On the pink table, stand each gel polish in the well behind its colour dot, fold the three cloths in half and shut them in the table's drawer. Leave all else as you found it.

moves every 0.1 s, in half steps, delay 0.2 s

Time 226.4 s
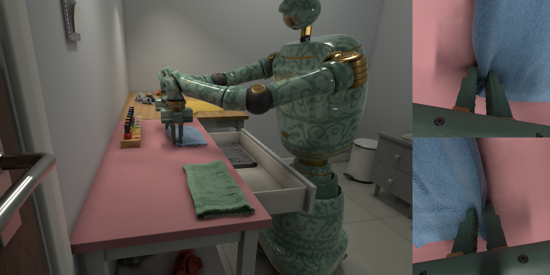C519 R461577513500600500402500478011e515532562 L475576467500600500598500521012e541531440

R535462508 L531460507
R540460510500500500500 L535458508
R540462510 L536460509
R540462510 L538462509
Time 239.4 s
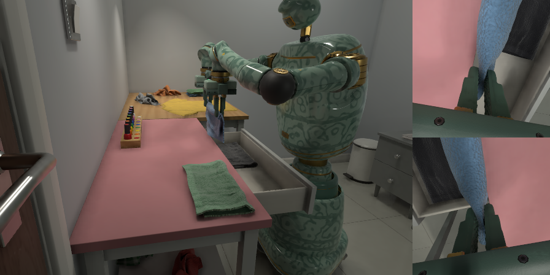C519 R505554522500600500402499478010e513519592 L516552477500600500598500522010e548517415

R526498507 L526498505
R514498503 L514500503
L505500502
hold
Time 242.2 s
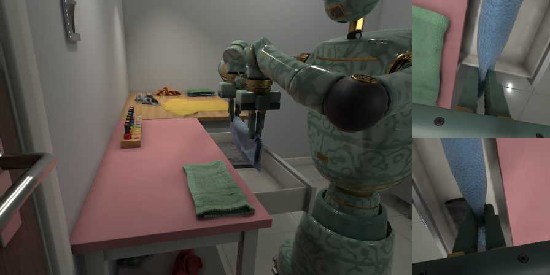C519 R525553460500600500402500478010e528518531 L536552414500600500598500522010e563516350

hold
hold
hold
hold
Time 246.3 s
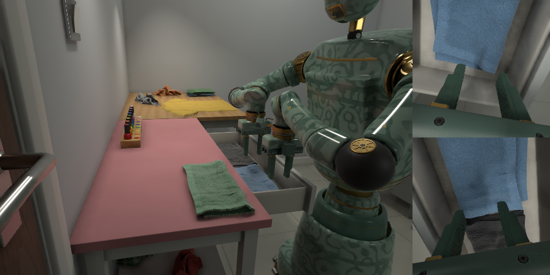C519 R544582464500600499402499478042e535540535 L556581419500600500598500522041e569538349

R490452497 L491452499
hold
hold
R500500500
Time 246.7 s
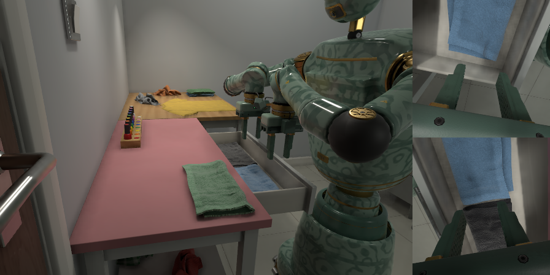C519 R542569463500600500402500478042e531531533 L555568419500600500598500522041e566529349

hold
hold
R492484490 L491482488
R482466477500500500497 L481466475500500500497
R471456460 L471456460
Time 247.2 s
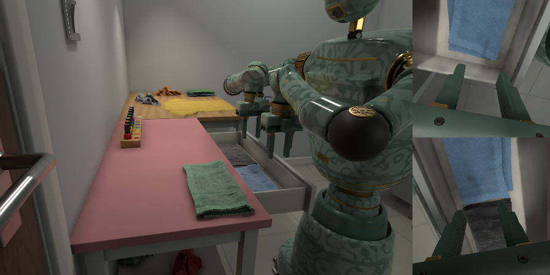C519 R541569463500600500402500478042e531530533 L554568418500600500598500522041e566528348

R464454448 L461456445
R458468437 L456468433
R455484430e489496429 L453484426e533504463
R453494426e495506427 L450496423
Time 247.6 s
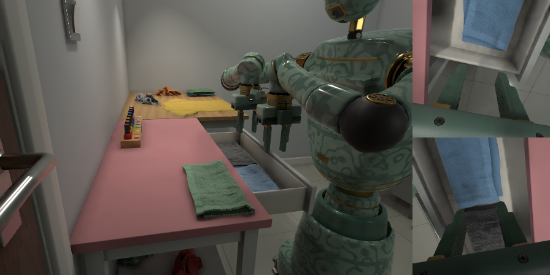C519 R534560453500600500402500478039e527522522 L547559409500600500598500522038e570521341

R453498424e498506425 L450500423
R453498426e502506424 L453498424
R453500426 L453498424
R453500424 L451498425
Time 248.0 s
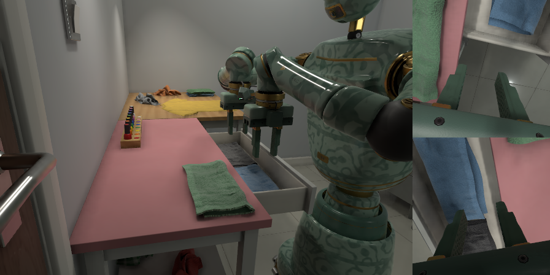C519 R524559438501600500402501478039e526523506 L536558392500600500598499522038e577524335

R454498428 L453498426
R464498443 L464498441
R476500462 L476500460
R486500482 L486498482
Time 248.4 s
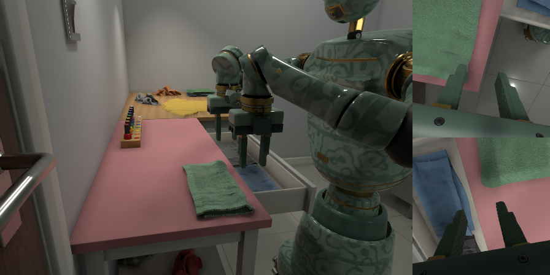C519 R514559422501600501402501478039e528522490 L526558376500600500598499522038e579524333

L496498495
R500500500
hold
L503502501
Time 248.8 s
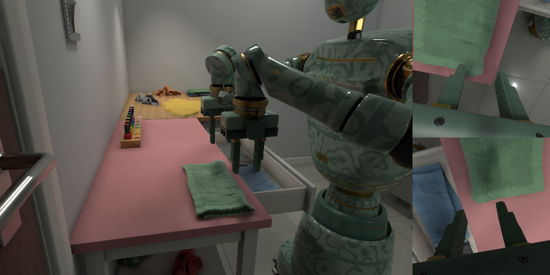C519 R512559418500600500402500478039e529522487 L523557373500600500598500522038e580525333

R502510499 L500510500
R504520500500500500497 L500520500500500500497
R506532500 L498532501
R506540500500500500497e510536498 L499540503500500500497e506538509
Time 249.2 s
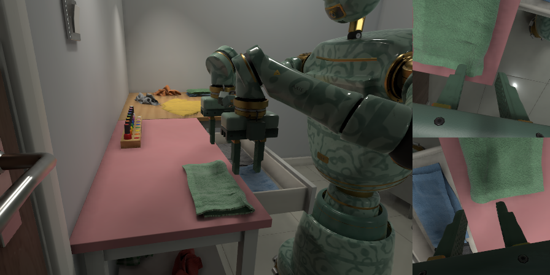C519 R512560418500600500402500478039e530524487 L523559373500600500598500522038e580526333

R508544499 L500542500500500500497
R508542499500500500497 L500542500500500500497
R506542500 L500542500500500500497
R503542501 L500542500500500500497
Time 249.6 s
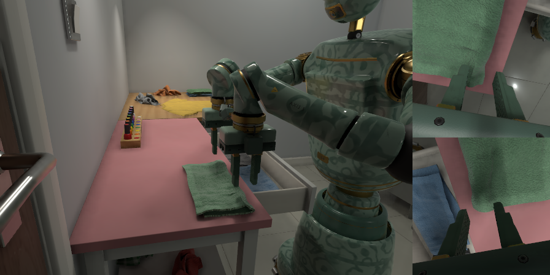C519 R513569418500600500402500478030e532532487 L523568373500600500598500522031e581534335

R503534501 L501534502501500502496
R503524501 L503522501
L503510501
R500502500
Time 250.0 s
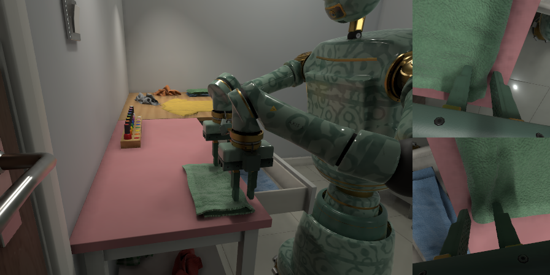C519 R514577418500600500402500478030e533537487 L523576373500600500598500522026e583539336

hold
hold
R501502502500500500497 L501500502499500498497
hold
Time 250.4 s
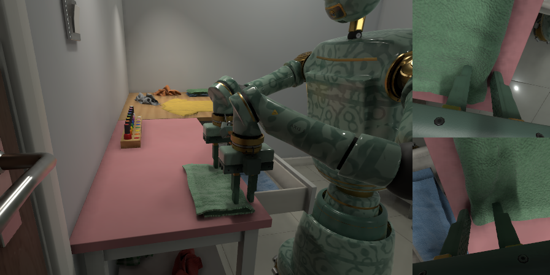C519 R514578418500600500402500478030e533537487 L523577373499600500598501522026e583539336

R500500500 L503502501500500500497
R502500499500500500497
L503502501502500499497
R503500501500500500497
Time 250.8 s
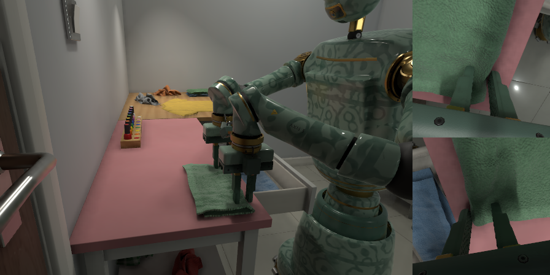C519 R514578418500600500402500478024e533537487 L522577373499600500598501522020e583539336

L503500501499502498497
R503500501500500500497
L503502501500500500497
R502500499499500498497
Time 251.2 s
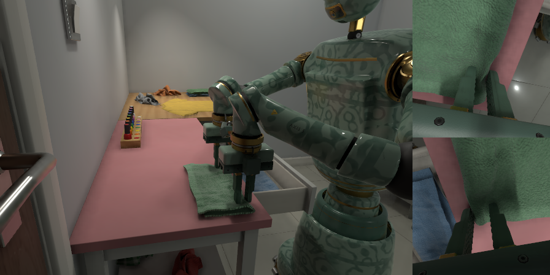C519 R514578418499600500402499478019e533537487 L522577373500600500598500521015e583539336

L503502501501500497497
R502500499502500499497
L502500499500500500497
R500500500500500500497
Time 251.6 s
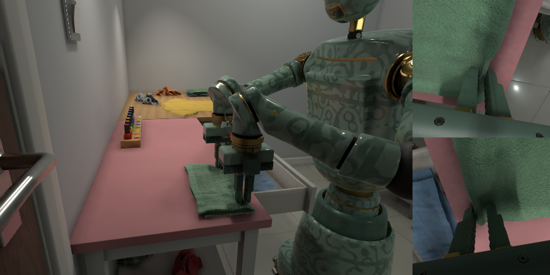C519 R514578418500600500402500479014e533537487 L523577373500600500598500522010e583539336

L500502500
R501502502500500500497 L500502500500500500497
hold
R500502500500500500497
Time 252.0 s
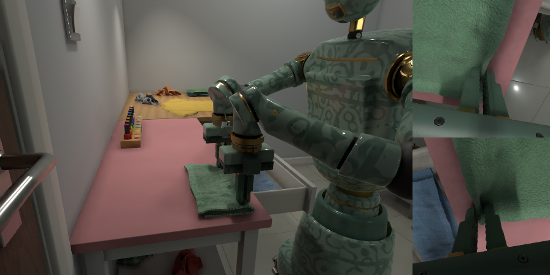C519 R514578418500600500402500479007e533537487 L523577373500600500598500522004e583539336

hold
hold
L500502500499500498508
hold
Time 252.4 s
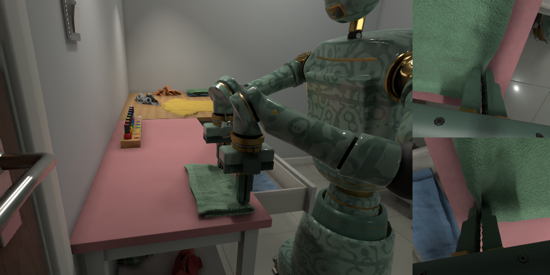C519 R514578418500600500402500479005e533537487 L523577373499600500598500522004e583539336

R500500500500500500508
hold
hold
hold
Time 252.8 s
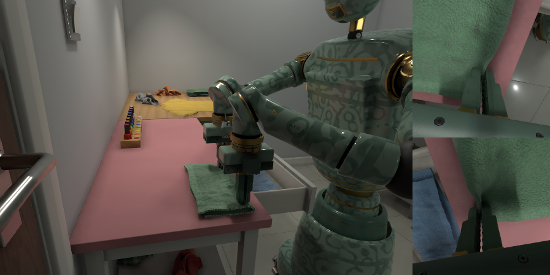C519 R514578418500600500402500479005e533537487 L523577373500600500598500522005e583539336

hold
R503490501 L502490499
R504478500 L504478500
R508466503 L510466503
R514456503 L514458503
R519454505e491474504 L519454503e501472487
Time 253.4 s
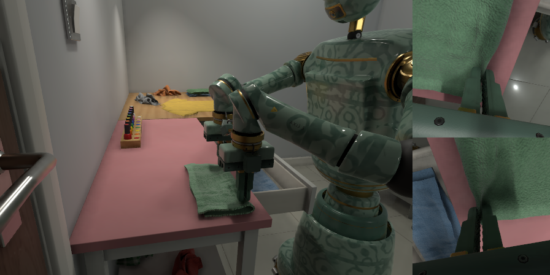C519 R514575418500600500402500479005e532534488 L523574373500600500598500522005e582536335

R521456505 L524456506
R522456506 L524456506
R524456506 L524456506
R524456506 L524458506
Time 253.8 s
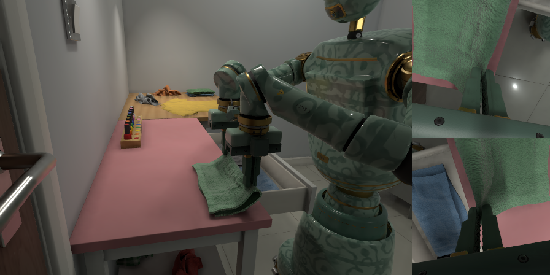C519 R518565419499600500402499479005e530528489 L527564374500600500598500522005e583529331

R524456506 L524458506
R524458506 L524456507
R524458506 L524456507
R524458507 L524458507
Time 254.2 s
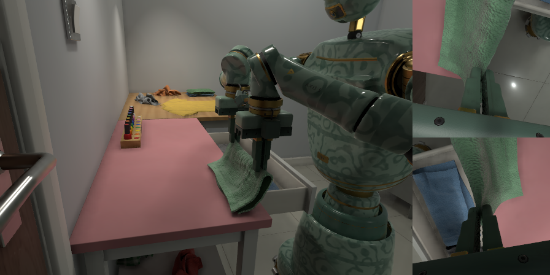C519 R523556420499600500402499479005e528520491 L532555375500600500598500522005e584521329

R523460510 L525460509
R525468520e495476515 L526466518e504464494
R525478531e493486524 L524476529e497470499
R522488539 L522488539
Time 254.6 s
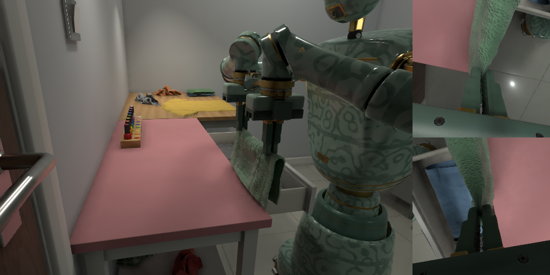C519 R528548422499600500402499479005e526512493 L538547377500600500598500522005e585514327

R520498544 L520496544
R518502545501498497500 L520500546
R518504545 L520504546
R520504544 L518504545
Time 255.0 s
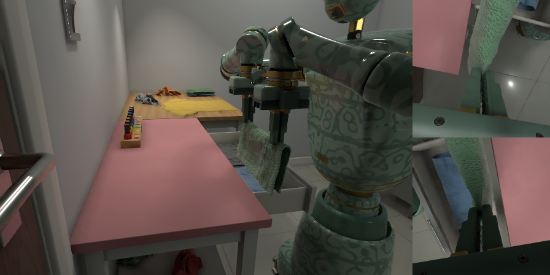C519 R533546430500600499402499479005e525511502 L542545385500600500598500522005e582510329

R520504544 L518504545
R518504545e500504539 L518504545
R518504545e500506539 L518504546
R518504545e501504540 L516504545
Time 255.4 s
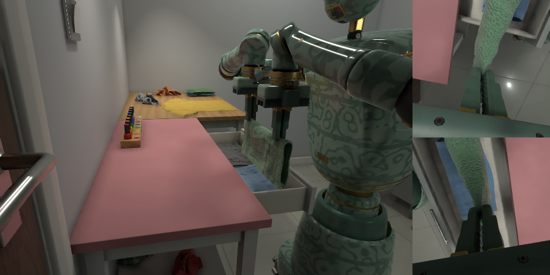C519 R536547440500600500402500478005e524511511 L546546394500600500598500522005e577509333

R518504545e503502540 L518504545
R518504545e505500539 L518502545
R518504545e505500539 L518502545
R518504545e505502541 L518504545
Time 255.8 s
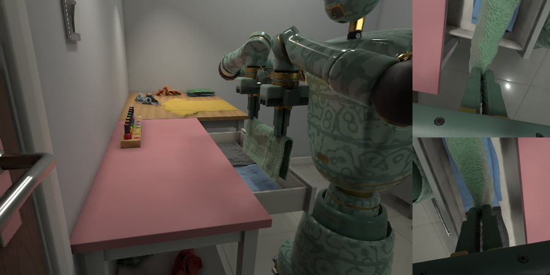C519 R540548450500600500402500478005e525512520 L550547404500600500598500522005e571508338

R518504545e507502540 L518506545
R519508542e509504539 L520508544501500502500
R522512539e510508535 L523510541
R524520533e510516526 L524520533
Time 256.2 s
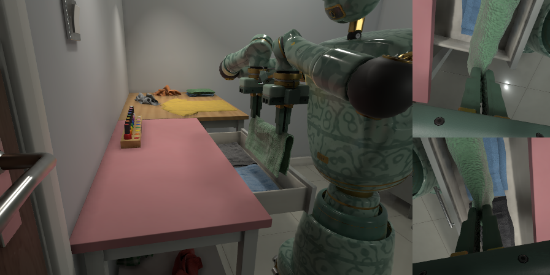C519 R544549459500600499402500478005e527513529 L554548414500600500598500522005e565508345

R525528525 L525528525
R526536516501500502500 L526534516
R525538509 L525536509e498536505
R519530505 L519532505
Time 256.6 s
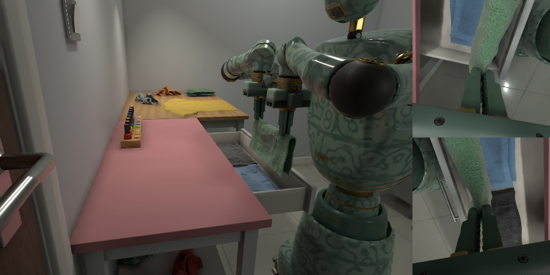C519 R549554466500600500402500478005e528518533 L559553420500600500598500522005e563511349

R512520504 L514522503
R507510502
L504502500
hold
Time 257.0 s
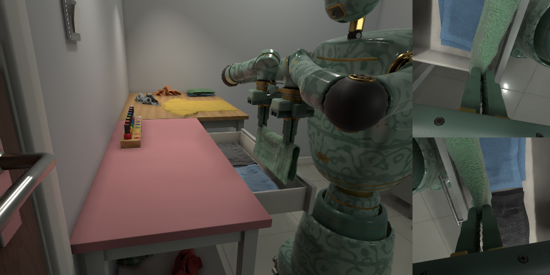C519 R552560467500600500402500478005e529521534 L562559421500600500598500522005e563516350

hold
hold
hold
hold
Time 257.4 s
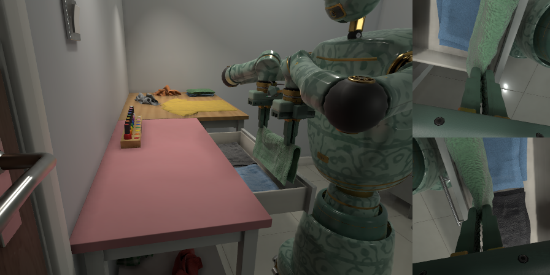C519 R552561467500600500402500478005e529522534 L563560421500600500598500522005e563516350

hold
hold
hold
hold
